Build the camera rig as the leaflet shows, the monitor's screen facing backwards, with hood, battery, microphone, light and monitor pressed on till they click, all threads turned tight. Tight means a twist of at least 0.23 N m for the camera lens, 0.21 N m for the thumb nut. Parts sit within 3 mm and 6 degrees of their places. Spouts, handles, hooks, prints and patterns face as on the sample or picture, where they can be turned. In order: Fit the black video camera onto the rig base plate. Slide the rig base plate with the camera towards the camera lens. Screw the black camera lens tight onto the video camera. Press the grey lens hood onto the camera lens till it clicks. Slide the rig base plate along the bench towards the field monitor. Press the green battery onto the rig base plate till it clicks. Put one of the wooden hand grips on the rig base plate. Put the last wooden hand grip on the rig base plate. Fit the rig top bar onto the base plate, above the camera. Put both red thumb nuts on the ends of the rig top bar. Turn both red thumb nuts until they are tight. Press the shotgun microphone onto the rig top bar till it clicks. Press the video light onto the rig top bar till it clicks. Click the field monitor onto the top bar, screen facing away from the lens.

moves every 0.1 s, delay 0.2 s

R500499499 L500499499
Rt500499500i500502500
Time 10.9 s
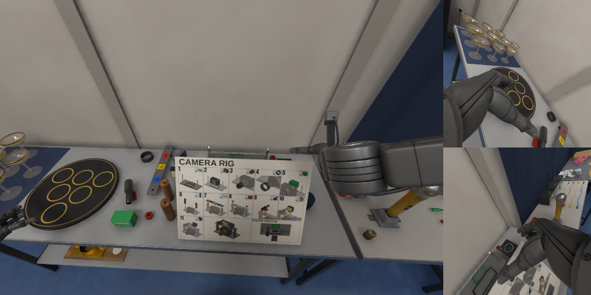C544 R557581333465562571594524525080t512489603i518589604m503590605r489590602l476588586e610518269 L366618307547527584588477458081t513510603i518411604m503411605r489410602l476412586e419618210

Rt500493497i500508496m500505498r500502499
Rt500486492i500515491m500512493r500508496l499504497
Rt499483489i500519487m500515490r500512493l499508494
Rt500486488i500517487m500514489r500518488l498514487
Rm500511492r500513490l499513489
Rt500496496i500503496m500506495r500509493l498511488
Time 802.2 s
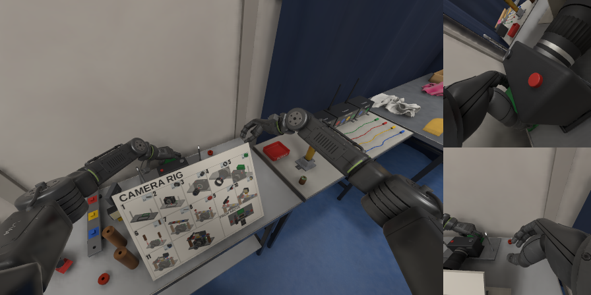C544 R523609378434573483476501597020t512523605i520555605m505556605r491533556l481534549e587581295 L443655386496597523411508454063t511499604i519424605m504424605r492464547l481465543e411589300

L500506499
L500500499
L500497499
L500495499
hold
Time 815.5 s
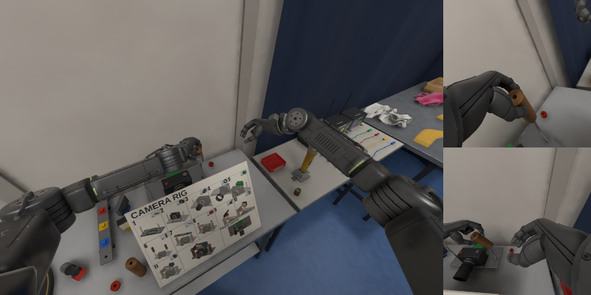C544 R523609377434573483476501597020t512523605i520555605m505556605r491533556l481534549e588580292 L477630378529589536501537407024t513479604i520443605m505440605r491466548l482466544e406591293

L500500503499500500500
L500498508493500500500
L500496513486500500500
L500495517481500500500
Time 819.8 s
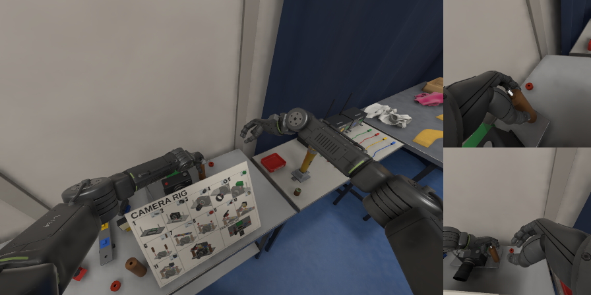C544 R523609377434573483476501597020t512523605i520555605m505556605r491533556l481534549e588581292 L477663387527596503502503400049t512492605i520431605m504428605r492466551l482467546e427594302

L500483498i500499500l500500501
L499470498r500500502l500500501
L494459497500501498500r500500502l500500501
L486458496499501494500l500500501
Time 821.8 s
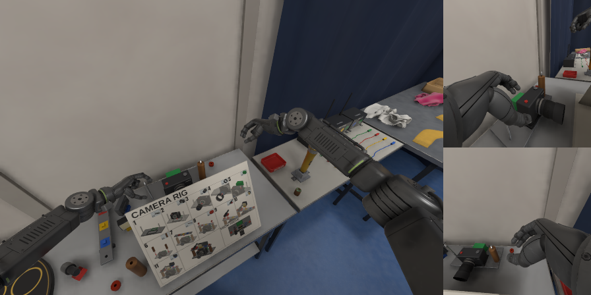C544 R523609377434573483476501597020t512523605i520555605m505556605r491533556l481534549e588581293 L428647341564575517485534407052t512493604i520429605m505429605r492466555l482467550e384595243

L498499434493524510500e482461483
L500499436493524510500e484461487
L500500436492524510500
L501500437492524510500e492473485
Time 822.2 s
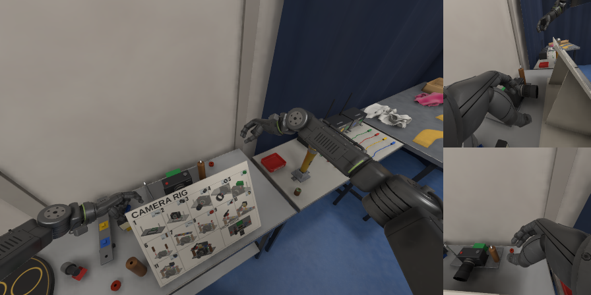C544 R523609377434573483476501597020t512523605i520555605m505556605r491533556l481534549e588581293 L426646320557582498459526412052t512493604i520429605m505429605r492466555l482467550e378583235

L502502439492523510500e497484481
L502505444493521509500e502497478
L503511456495516508500e505506482
L504515470496510505500
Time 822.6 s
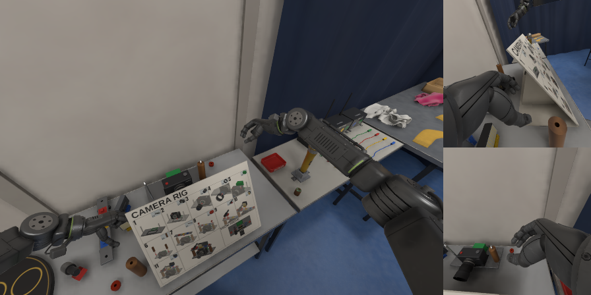C544 R523609377434573483476501597020t512523605i520555605m505556605r491533556l481534549e588581293 L426647300545587479437514424052t512493604i520429605m505429605r492466555l482467550e377577229

L504513482497506503500
L503509491
hold
hold
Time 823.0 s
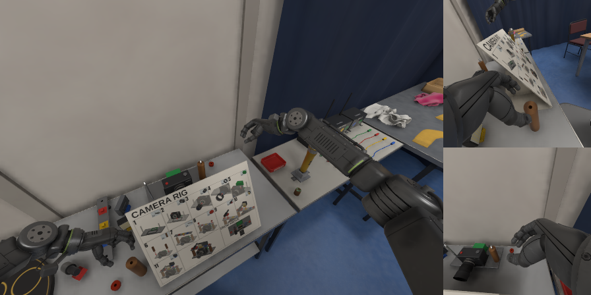C544 R523609377434573483476501597020t512523605i520555605m505556605r491533556l481534549e588581293 L426651291538588471428508431052t512493604i520428605m505429605r492466555l482467550e378579227

hold
hold
L505509498
L509519497
L511528496
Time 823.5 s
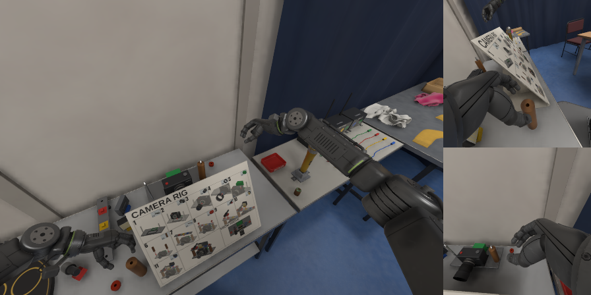C544 R523609377434573483476501597020t512523605i520555605m505556605r491533556l481534549e588581293 L426652290537588470427507432052t512493604i520428605m505429605r492466555l482467550e378579227

L510531496t500497500i500503500m500503500
L508529495t500495500i500506500m500505500
L507525495t500495500
L505516496t500495500i500504500m500504500
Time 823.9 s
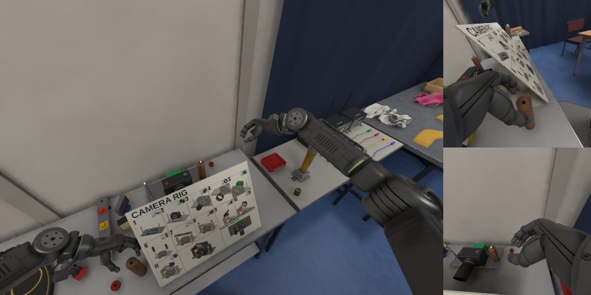C544 R523609377434573483476501597020t512523605i520555605m505556605r491533556l481534549e588581293 L429660289537588469427507432049t513492605i520430605m505430605r492466555l482467550e380585229

L503508498m500501500
Lt501490499i500505500m500505499r500500498l500500499
Lt500497500i500503500m500504500r500501500l500500501
Lt500496500i500504500m500504500l500500501
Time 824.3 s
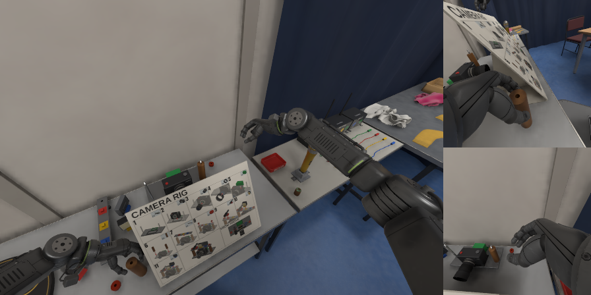C544 R523609377434573483476501597020t512523605i520555605m505556605r491533556l481534549e588581293 L430666289537588470427507432039t513486604i520435605m505434605r492466555l482467550e381588229

Lt499497500i500504500m500504501r500500501l500500501
Li500504500m500504500
Lt500501500i500504500m500502500
Lt501500500i500500501m500501500
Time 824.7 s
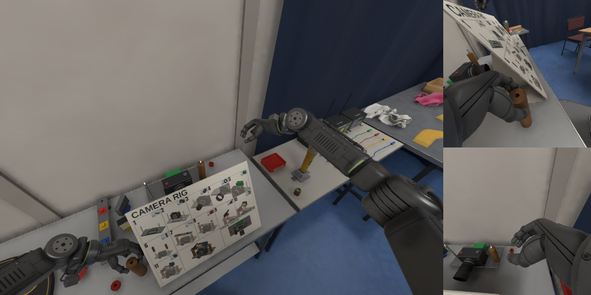C544 R523609377434573483476501597020t512523605i520555605m505556605r491533556l481534549e588581293 L431666289537588470427507432029t513482604i520440605m505439605r492466555l482467550e381588229

Lt501491499i499503500m500504499r500500499l500500499
Lt501482496i499507498m500507498r500500497l500500498
Lt501478494i499509497m500510497l501500498
Lt501481494i499509497l501500498
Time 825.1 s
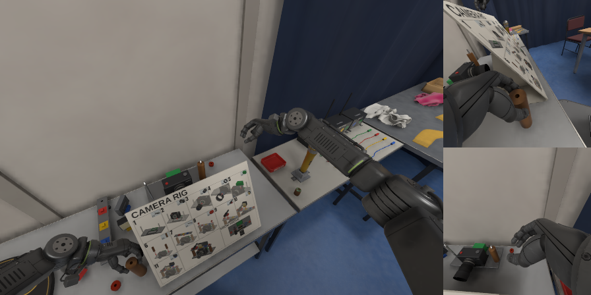C544 R523609377434573483476501597020t512523605i520555605m505556605r491533556l481534549e588581293 L430666289537588470427507432027t513481605i520442606m505440605r492466555l482467550e381588229

Lt501480494i499510497m499512496r500500498l501500498
Lr500500498
Lr500500498l500500498
Lr500500498l500500498
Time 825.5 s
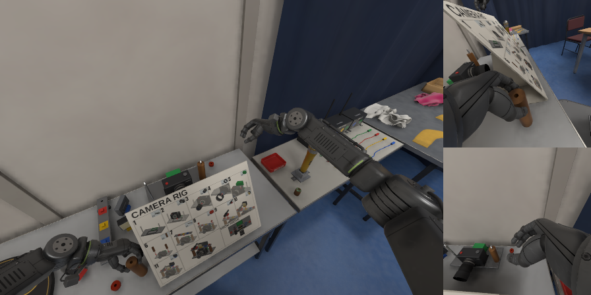C544 R523609377434573483476501597020t512523605i520555605m505556605r491533556l481534549e588581293 L430666289537588470427507432025t513479604i520443605m505441605r492466552l483467547e381588229

hold
L500498499r500500498l500500498
L497487498
L494475501501498500500e491480498
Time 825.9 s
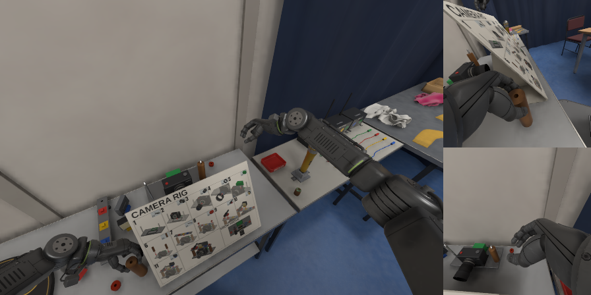C544 R523609377434573483476501597020t512523605i520555605m505556605r491533556l481534549e588581293 L430666289537588470427507432025t513479604i520443605m505441605r492466549l482467545e381588229

L490465515503494498500e491480499
L489462532505490497500r500499499l500499499
L489461548507487496500
L489462557508485495500
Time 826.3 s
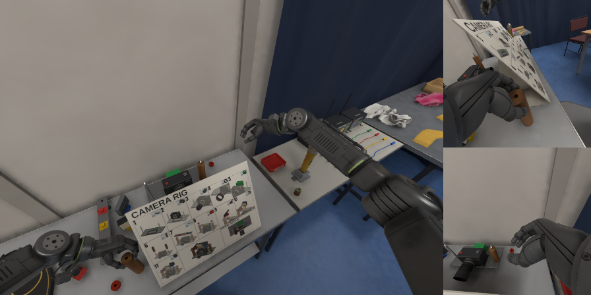C544 R523609377434573483476501597020t512523605i520555605m505556605r491533556l481534549e588580293 L428657293540588474431510429025t512479604i520443605m505441605r492466548l482467544e379583228

L490462561509484495500e499503517
L491462561509484495500r499499499l500499500e498501520
L491461561510484496500
L492460561510484496500
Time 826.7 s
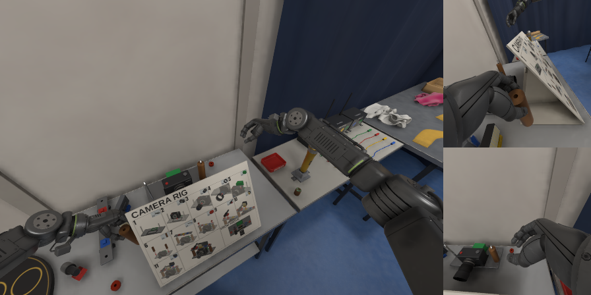C544 R523609377434573483476501597020t512523605i520555605m505556605r491533556l481534549e588580293 L425645312547587488444520420025t512479604i520443605m505441605r492465547l482466543e378583232

L492459561510483496500
L492459560510483496500e498496527
L492461555509484496500
L493466549508486497500
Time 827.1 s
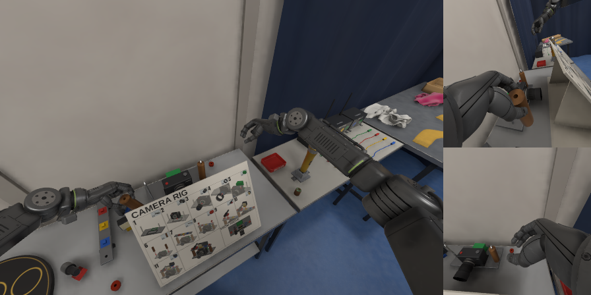C544 R523609377434573483476501597020t512523605i520555605m505556605r491533556l481534549e588581293 L422631335552585508462532413025t512479604i520443605m505441605r491465547l482465543e378583240

L495480538507489498500
L497493526505492498500
L498502515503495499500
hold
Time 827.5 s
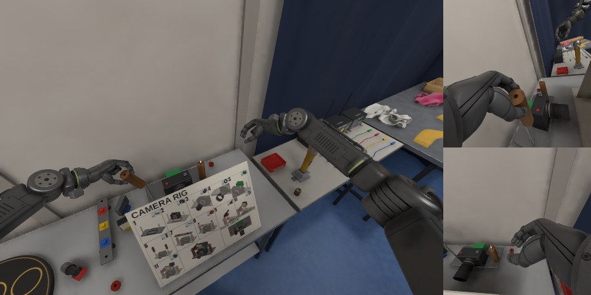C544 R523609377434573483476501597020t512523605i520555605m505556605r491533556l481534549e588581293 L420625346552583519472538412024t512479604i520443605m505441605r491465547l482465543e378583247

hold
L501500500501499500500
hold
hold
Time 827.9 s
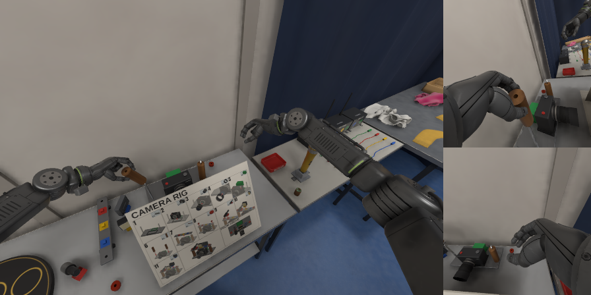C544 R523609377434573483476501597020t512523605i520555605m505556605r491533556l481534549e588581293 L419626349553582521474539412024t512479604i520443605m505441605r491465547l482465543e379584248

hold
L502504498502499502500
L503508499502499504500
L503510498502499504500
L502508499
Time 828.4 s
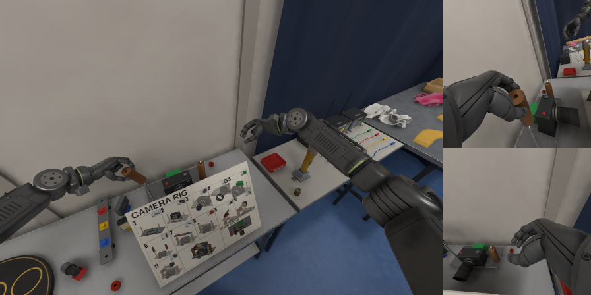C544 R523609377434573483476501597020t512523605i520555605m505556605r491533556l481534549e588581293 L420627349552583523475540412024t512479604i520443605m505441605r491465547l482465543e379585247

L501505499
L501502501
L502501501
L503500502499500500500
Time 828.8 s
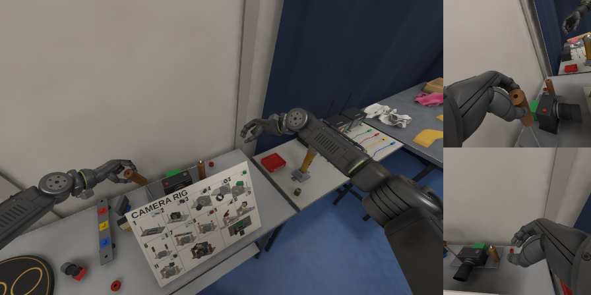C544 R523609377434573483476501597020t512523605i520555605m505556605r491533556l481534549e588581293 L420630349549584524474540412024t512479604i520443605m505441605r491465547l482465543e380586248

L505498507493500502500
L505495512486500504500
L505494516481500506500
L504495518479499506500
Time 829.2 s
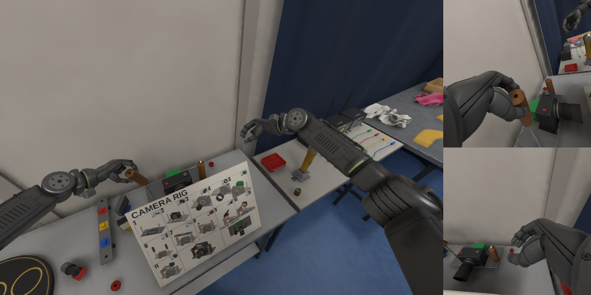C544 R523609377434573483476501597020t512523605i520555605m505556605r491533556l481534549e588581293 L421630351549585521474537411024t512479604i520443605m505441605r491465547l482465543e379583252

L503496516481499506500
L502498513483499506500
L502500508
L502501503
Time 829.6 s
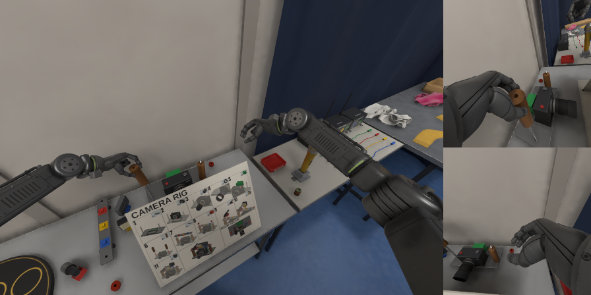C544 R523609377434573483476501597020t512523605i520555605m505556605r491533556l481534549e588580293 L422630355543590501472515405024t512479604i520443605m505441605r491465547l482465543e380580263

L501501500498500501500
hold
hold
hold
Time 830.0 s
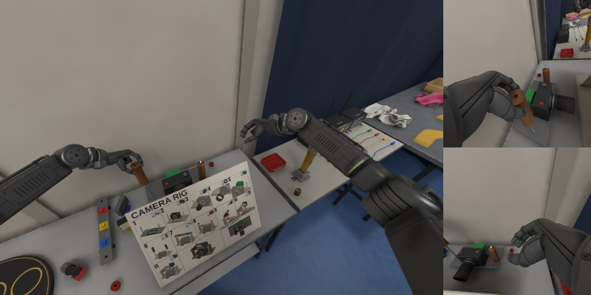C544 R523609377434573483476501597020t512523605i520555605m505556605r491533556l481534549e588581293 L422630357541591495472507404024t512479604i520443605m505441605r491465547l482465543e381581265

L501509498
L501519498499500501500t501479493i498508498r500499500
L501530498
L501536499499500501500
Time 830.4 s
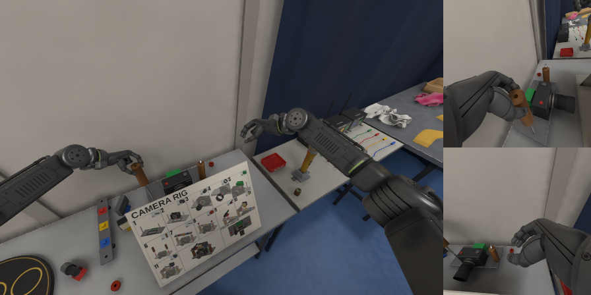C544 R523609377434573483476501597020t512523605i520555605m505556605r491533556l481534549e588581293 L422633357541591494472506404024t512479604i520443605m505441605r491465547l482465543e382582265

L501542499e513521506
L501545498
L501544498
L501541498
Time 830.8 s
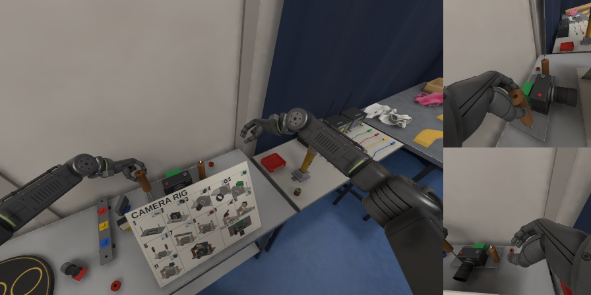C544 R523609377434573483476501597020t512523605i520555605m505556605r491533556l481534549e588581293 L422646357540591493472505404024t512479604i519443605m504440605r491464547l482465543e386589267

L501534498
L501527498m501513495
L501521498
L501517498
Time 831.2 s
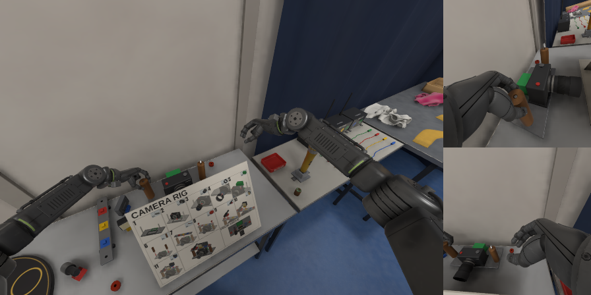C544 R523609377434573483476501597020t512523605i520555605m505556605r491533556l481534549e588581293 L422659357540591493472505404024t512479604i519443605m505440605r491464547l482465543e390595268

L501512498
hold
hold
hold
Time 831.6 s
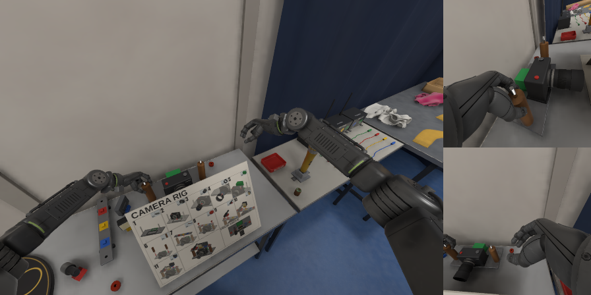C544 R523609377434573483476501597020t512523605i520555605m505556605r491533556l481534549e588581293 L422662357540591493472505404024t511478604i519443605m506440605r491464547l482465543e392598268

hold
Lt501490497i500504499m499507498
L501499499t500501500i500501500m500501500
Li500499500m500499500
Lt500501500i499498500m501499500
Lt500501500i499498500m500498500
Lt500502500i500497500m500498500
Lt501509500i500492500m500492500r500502502l500500501
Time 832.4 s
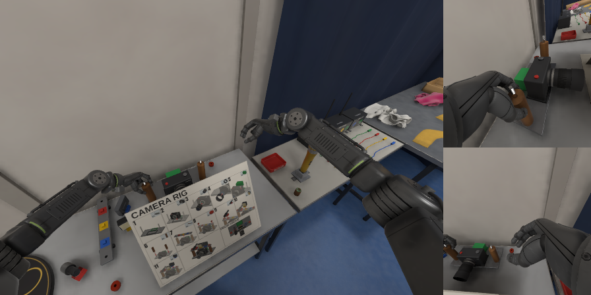C544 R523609377434573483476501597020t512523605i520555605m505556605r491533556l481534549e588581293 L422663357540591493472505404029t511481604i519441605m506438606r491464547l482465543e392598268

Lt501512500i501489500m500490500r500502503l501502503
Lm499493499r500501505l500502504
Lr500500504l500501502
Li500498500m499500500r500500502l500500501
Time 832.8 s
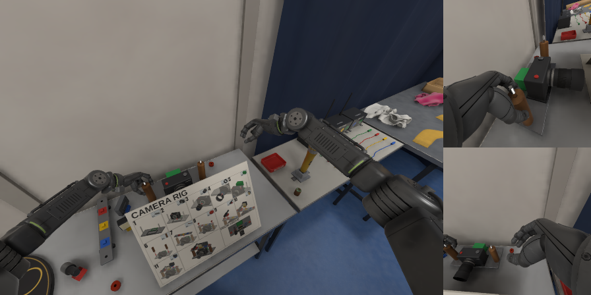C544 R523609377434573483476501597020t512523605i520555605m505556605r491533556l481534549e588581293 L422663357540591493472505404047t512490604i520432605m506429606r491466550l482466545e392598268

L501495499r500500502l501500501
L501483499
L500470498500501500500t500501500i500498500m500498500r500500502l500500501
L498458497501502501500r500500502l500500501
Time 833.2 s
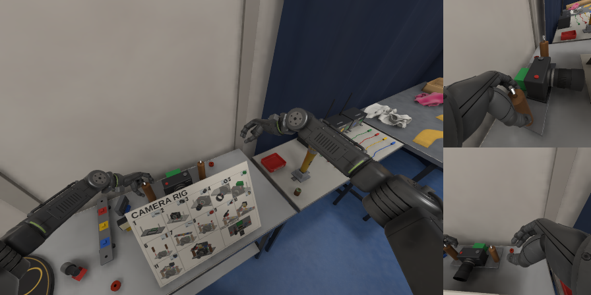C544 R523609377434573483476501597020t512523605i520555605m505556605r491533556l481534549e588581293 L422662357540591493472505404052t512493604i520429605m505428605r492466553l482467547e392597268

L492454495502504502500m500499500l500500501
L479462490504510505500l500500501
L467476483506515508500l500500501
L458493474507519511500l500500501
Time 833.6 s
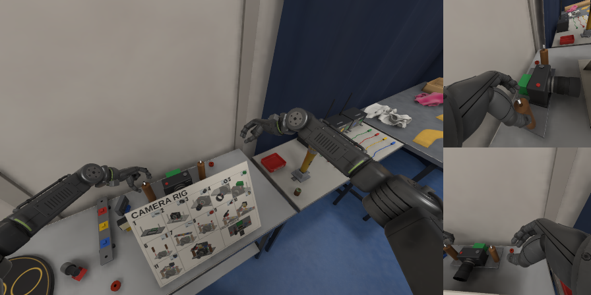C544 R523609377434573483476501597020t512523605i520555605m505556605r491533556l481534549e588581293 L421650356538592494470506405054t512494604i520427605m505427605r492466555l482467548e386590266

L455507466508521512500
L454518460508522513500e489490481
L455524457508522513500e491492481
L458526457508522513500
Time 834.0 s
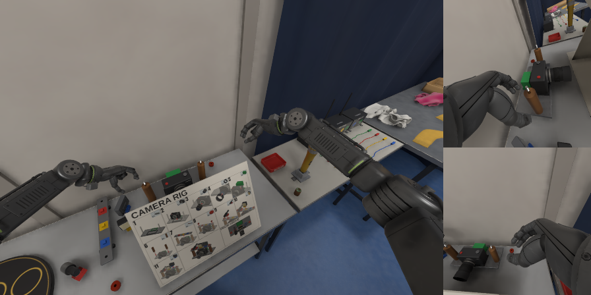C544 R523609377434573483476501597020t512523605i520555605m505556605r491533556l481534549e588581293 L405649347525597495448509415054t512494604i520427605m505427605r492466555l482467549e382586260

L461526459508522513500
L466525463507522513500
L469524466507521513500
L473524470507521513500
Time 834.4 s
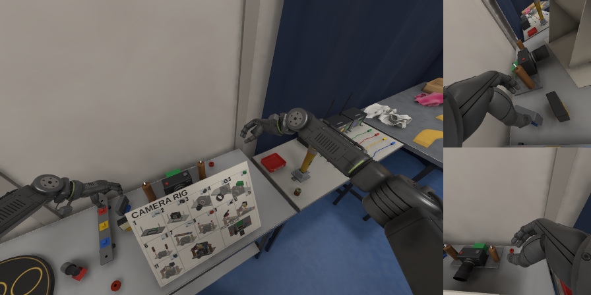C544 R523609377434573483476501597020t512523605i520555605m505556605r491533556l481534549e588581293 L393657336512599499430507429054t512494604i520427605m505427605r492466555l482467549e380584254

L478525474507519511500
L484525481505514509500
L490523488503509506500
L495516493
